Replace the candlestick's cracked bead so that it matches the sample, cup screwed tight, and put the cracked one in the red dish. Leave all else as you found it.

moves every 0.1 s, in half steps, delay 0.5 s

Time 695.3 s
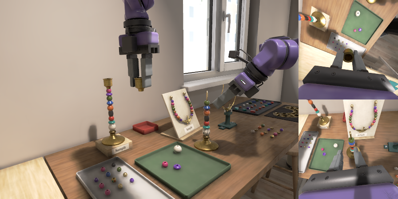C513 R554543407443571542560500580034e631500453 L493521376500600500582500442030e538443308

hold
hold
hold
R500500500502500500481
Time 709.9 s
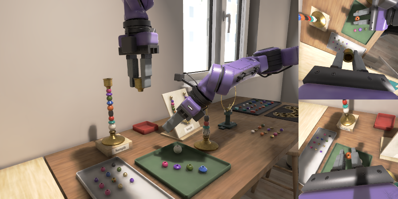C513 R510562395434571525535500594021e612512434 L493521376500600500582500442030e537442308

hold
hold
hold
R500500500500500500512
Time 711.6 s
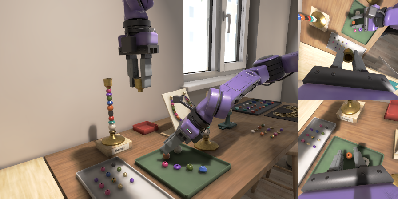C513 R510574393433571523532500595034e611518431 L493521376500600500582500442030e537442308

R628464511502524500500e543498538
R621470530502524500500e548496536
R606476554502526500500e557496542
R562484581500522498500e561492542
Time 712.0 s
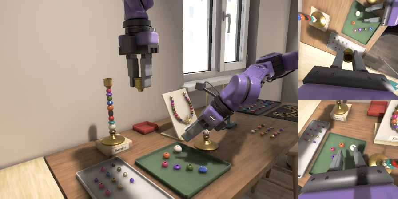C513 R529565394436571530543500591034e618516439 L493521376500600500582500442030e537442308

R516492593500518498500e554490535
R477498586e533486523
R457500567e517488512
R456500545e503492504
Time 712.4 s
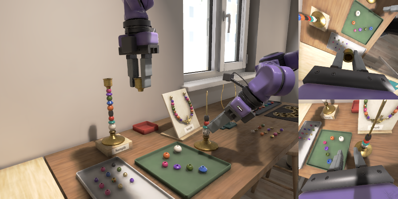C513 R552559398440570539555500584034e628516448 L493521376500600500582500442030e537442309

R464498532
R480498518
R491498509
R498500502
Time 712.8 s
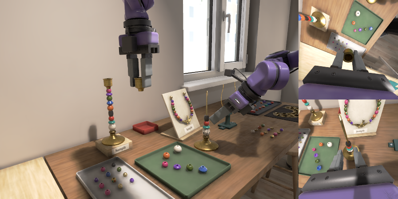C513 R552558412444571543561500579034e635514453 L493521376500600500582500442030e537442309

hold
hold
R500500500500500500480
hold
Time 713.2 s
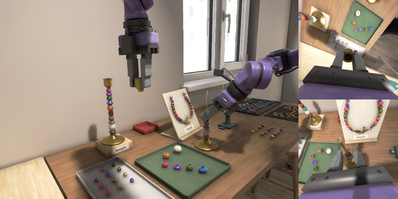C513 R547558416444571544561500579034e635513453 L493521376500600500582500442030e537442309

hold
hold
R500496500
R500472498
R500442498e496476503
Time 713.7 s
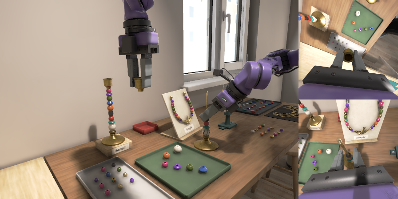C513 R547558416444571544561500579018e635513453 L493521376500600500582500442030e537442309

R500404498e493458505
R500380500e493450505
R500364500e490434503
R495366495e486430500
R471392474500494500500e464446483
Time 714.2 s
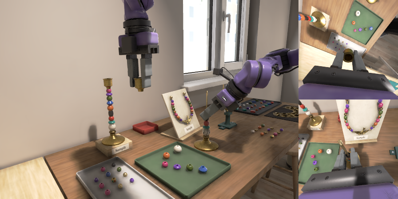C513 R547556416444571543561500579018e635512453 L493521376500600500582500442030e537442309

R440430450500486500500e442468466
R413478428500480500500e428498452
R401520421500476500500e425520444
R411562426500476502500e438544448
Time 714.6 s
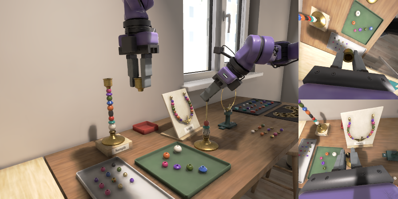C513 R547534416444571543561500579018e633501454 L493521376500600500582500442030e537442309

R425594438500476502500e459560458
R442614450500476502500e476564469
R451626459500478502500e486566472
R457634462500478502500e487560472
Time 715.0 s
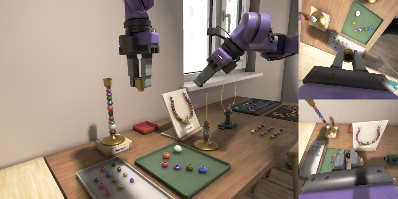C513 R537526408442571539556499583018e626498450 L493521376500600500582500442030e537442309

R461636463500480502500e490560470
R466638467500482502500e494560471
R475638473500484500500e496556471
R484626484e497550473
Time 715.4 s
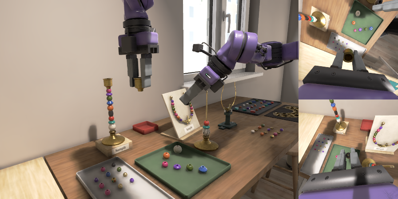C513 R525540398437571531544499590018e617505442 L493521376500600500582500442030e538442308

R493610491e501542478
R499580496e504532486
R502552498500498502500
R502526498
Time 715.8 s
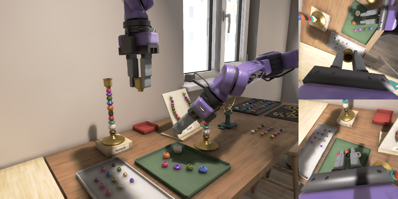C513 R518562392434571525535500594018e615515437 L493521376500600500582500442030e537442309

hold
hold
hold
R500500500500500500517
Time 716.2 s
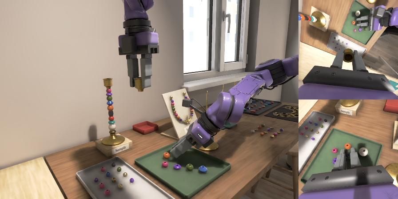C513 R516579390433571522531500595018e615522433 L493521376500600500582500442030e537442309

hold
hold
hold
R502494500
R502474500
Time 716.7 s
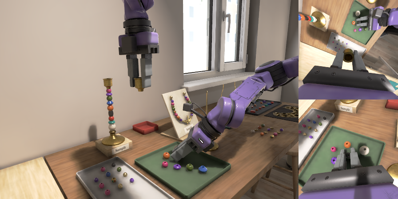C513 R516581390433570522531500595018e615524432 L493521376500600500582500442030e537443308

R510448501500502500500e504482515
R538432505500508500500e514480528
R573432510500514498500e529488538
R603444513500520500500e542496546
R621456516500524500500e549504545
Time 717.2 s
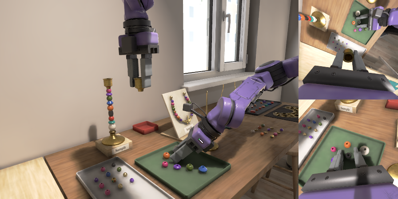C513 R517581390433571522531500595035e615523433 L493521376500600500582500442030e537443308

R631464517500526500500e549510539
R632470521500528498500e552512537
R624474538500530498500e558512538
R607480558500530498500e561504540
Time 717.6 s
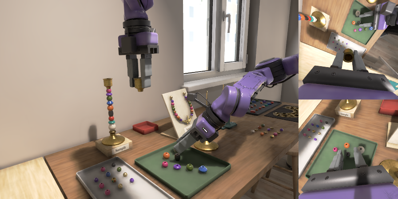C513 R523571391434571525535500594035e619521438 L493521376500600500582500442030e537442308

R566486583502526500500e561496540
R520494595502522500500e550486535
R478498588e529484522
R457500569e511484511
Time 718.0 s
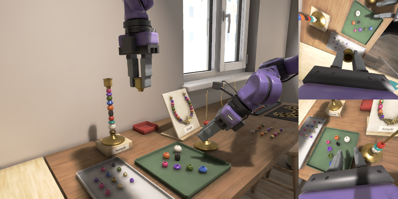C513 R542565394437571533546500589035e625522444 L493521376500600500582500442030e537442309

R456500547
R464500532
R480500518
hold
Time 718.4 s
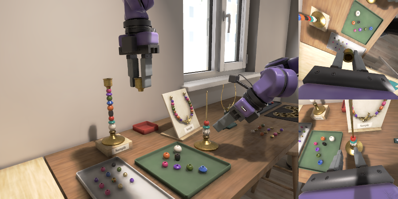C513 R555562407443571542560500580035e637521451 L493521376500600500582500442030e537442308

hold
hold
R500498500500500500481
hold
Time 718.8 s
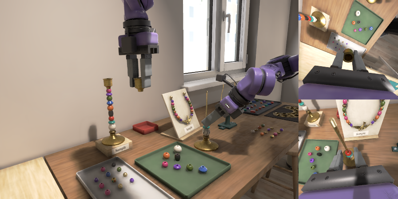C513 R548563415444571544561500579035e636519452 L493521376500600500582500442030e537442309

hold
hold
R500496500
R500480498
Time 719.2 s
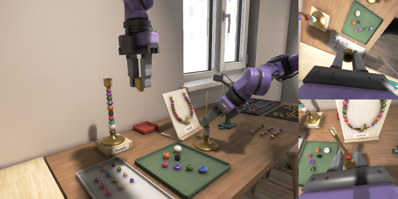C513 R547563416444571544561500579031e636518452 L493521376500600500582500442030e537442309

R500456498e497486504
R500426498e493474505
R500402500e491462507
R500388500e487450506
R500382500e487446506
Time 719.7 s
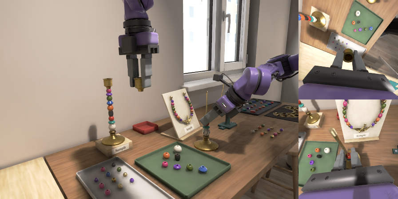C513 R547562416444571544561500579019e636518452 L493521376500600500582500442030e537442309

R500380500e487446504
R497384496e482442500
R476406471500494500500e465452487
R453438439500486500500e440468466
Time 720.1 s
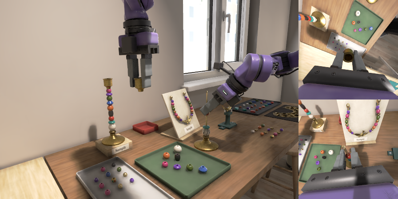C513 R547550416444571544561500579019e635515453 L493521376500600500582500442030e537442309

R433482413500480500500e428494452
R426522404500476500500e429520444
R433562413500476500500e446542451
R445594428500476502500e467556461
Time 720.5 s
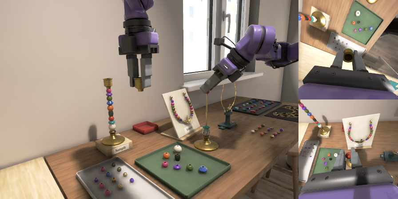C513 R546529415444571543561500579019e632503453 L493521376500600500582500442030e537442309

R461618446500476502500e485560474
R469630458500478502500e498564482
R475634462500478500500e504562484
R476636465498480500500e504560482
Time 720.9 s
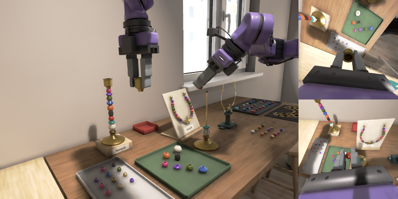C513 R536528402440571537553499585019e623502447 L493521376500600500582500442030e537442309

R480638469498482500500e505556480
R485638476500486502500e507552481
R492626487500490502500e506546483
R499606494e508540485
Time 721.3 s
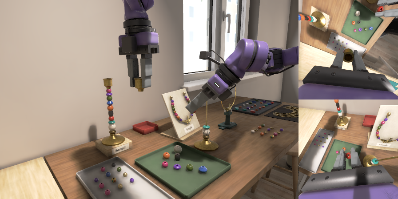C513 R528549392436571529540499592019e618514440 L493521376500600500582500442030e537442309

R502576498
R502548498500498500500
R502524498
hold
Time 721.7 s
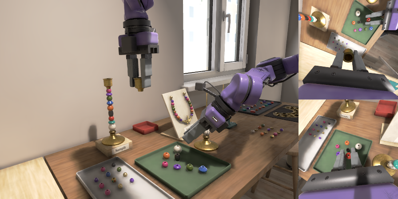C513 R525568388434571523533500594019e618521437 L493521376500600500582500442030e537442309

R502504500
hold
hold
hold
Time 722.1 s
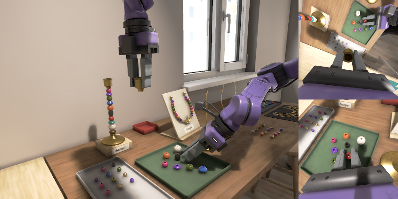C513 R525580387433571522531500595019e619526435 L493521376500600500582500442030e537442309

R500500500500500500520
hold
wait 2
R502484500
R504458501e501488510
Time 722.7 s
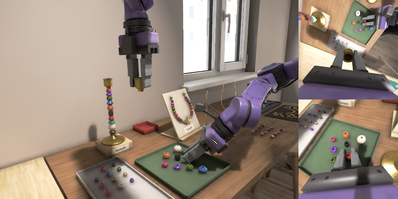C513 R525581387433571522531500595019e619526435 L493521376500600500582500442030e537442309

R525436507500506500500e510484519
R560430516500516500500e524490531
R598438525500524500500e539498537
R621452532500530500500e551510539
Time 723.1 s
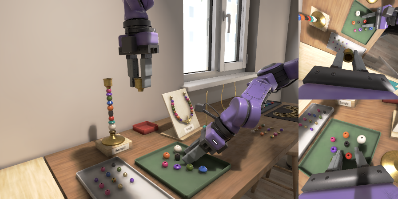C513 R525581387433571522531500595039e619526435 L493521376500600500582500442030e537442309

R629466545500534500500e561514540
R623474562500536500500e569516539
R594482583502536500500e569506541
R547490601502530500500e560494538
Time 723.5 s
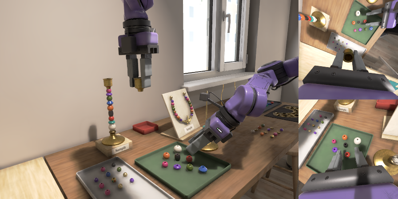C513 R533571389434571526537500593039e622524440 L493521376500600500582500442030e537442308

R501498599502522498500e539484529
R467500582e518482518
R454500559e501484508
R459500539500502500500
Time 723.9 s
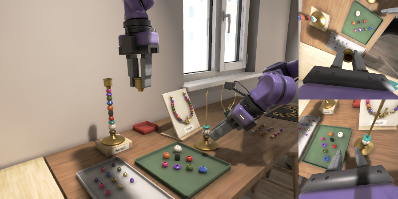C513 R553565398440571537553501584039e633526447 L493521376500600500582500442030e537442308

R471500524
hold
hold
hold
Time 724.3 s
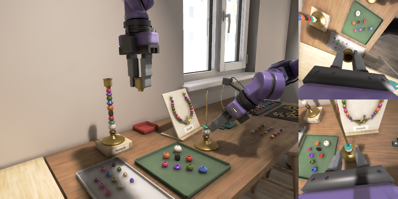C513 R552565411444571543561500579039e638524450 L493521376500600500582500442030e537442308

hold
R500500500500500500481
hold
hold
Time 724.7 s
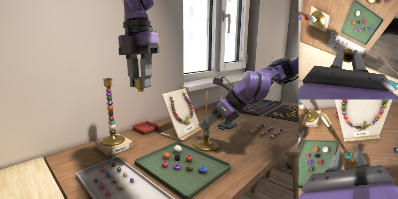C513 R547565416444571544562500579039e637522451 L493521376500600500582500442030e537442309

hold
R500488498
R500466498
R498434498e493478505
R498404498e489468507
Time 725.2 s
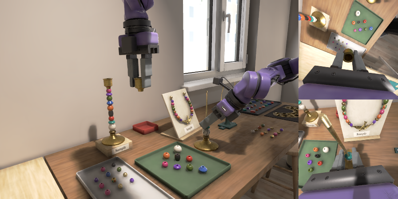C513 R547565416444571544562500579024e637522451 L493521376500600500582500442030e537442309

R500384500e487456508
R500374498e483448508
R500372500e481442506
R500372500e481442504
R492386481500496500500e472442496
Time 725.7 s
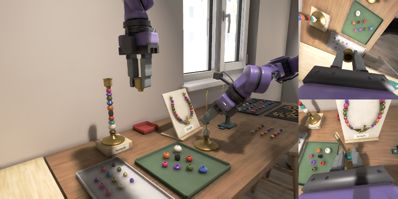C513 R547559416444571543561500579024e637520451 L493521376500600500582500442030e537442309

R479414447500490500500e452454480
R463458412500482500500e436474463
R454500391500478500500e430500451
R455544393500476500500e442528450
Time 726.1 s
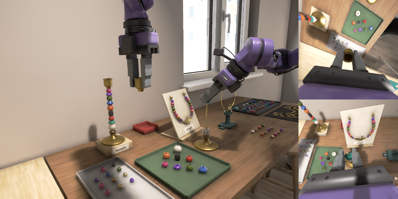C513 R547536416444571543562500579024e633510453 L493521376500600500582500442030e537442309

R463580410500476500500e463546461
R475608432500476502500e486562472
R482624449500476502500e502568482
R485632460500478502500e510566487
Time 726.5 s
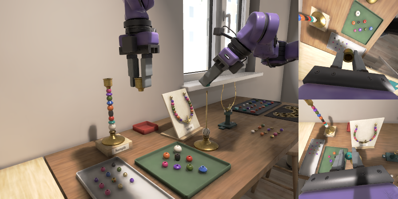C513 R543526407442571540557500582024e627504450 L493521376500600500582500442030e537442309

R487636464500478500500e512560487
R488638468500482500500e512554487
R491638475500484500500e514550488
R496632481498488500500e512546487
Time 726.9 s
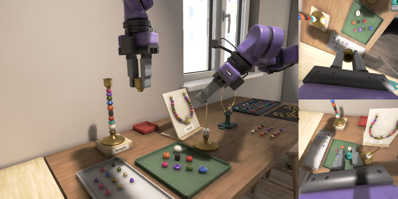C513 R537538392437571532545499589024e619510443 L493521376500600500582500442030e537442309

R499616490e512540487
R503590496e509530491
R502560500e507522493
R502536500
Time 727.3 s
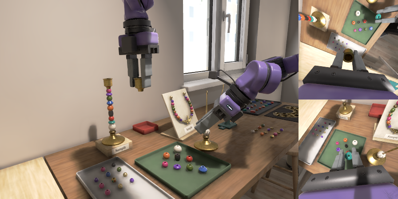C513 R534563386434571525534499594024e621522439 L493521376500600500582500442030e537442309

hold
hold
hold
hold
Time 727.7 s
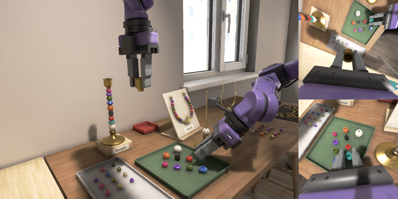C513 R534578385433571522531500595024e622527438 L493521376500600500582500442030e537442309

R502500500500500500517
hold
hold
hold
R500488500
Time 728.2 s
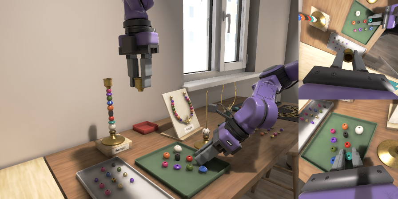C513 R534581385433571522531500595024e622528437 L493521376500600500582500442030e537442308

R500466500
R515448508500504500500
R544442522500514500500e521492523
R574454538502524500500e541508529
R594474551500532500500e554518531
